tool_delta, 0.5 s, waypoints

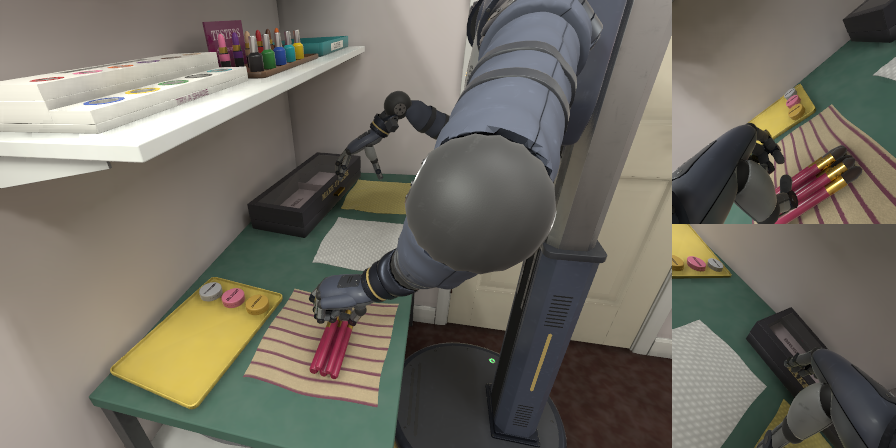R 47 407 982, 0 100 0, -100 0 9, 96, tips 15 -12 123, 21 106 124, 4 106 125, -13 107 122, -28 104 102. L -34 499 503, -23 97 7, 93 24 -30, 7, tips 17 -31 107, 18 -63 108, 6 -44 74, -10 -40 66, -22 -39 59. Base. Camera 1021, -3 50 87, 100 6 0

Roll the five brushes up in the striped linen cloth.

R500500500t500500500i500500500r500500500 L501457482489505523501t500500500i500500500m500500500r500500500l500500500
